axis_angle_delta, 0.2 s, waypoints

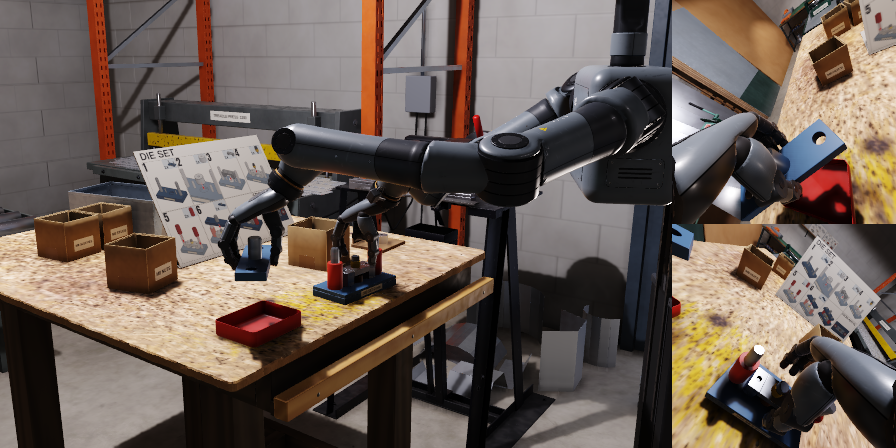R 566 79 80, 0 0 -100, 87 -49 0, 66, tips 17 5 124, 27 88 125, 6 88 125, -13 40 66. L 707 323 138, 0 0 -100, -98 -19 0, 48, tips 17 -13 124, 26 -77 125, 6 -77 125, -15 -77 122. Base. Camera 313 1459 499, 20 -95 -24, -98 -21 0

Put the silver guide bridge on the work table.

right position: 0.0 -0.1 -0.4; rotation: 0.25 -0.97 0.04 0.1; gripper: 5.8; thumb: 0.0 0.6 0.0; index: -0.1 -0.8 0.0; middle: 0.0 -0.8 0.0; ring: 0.0 0.0 0.0
left position: -0.1 -0.1 0.5; rotation: 0.63 -0.77 0.01 0.1; gripper: 3.4; thumb: 0.3 -3.5 -0.8; index: -0.2 2.0 -0.4; middle: 0.0 1.0 -0.3; ring: 0.0 0.4 -0.1
base: 0.0 0.0 0.0
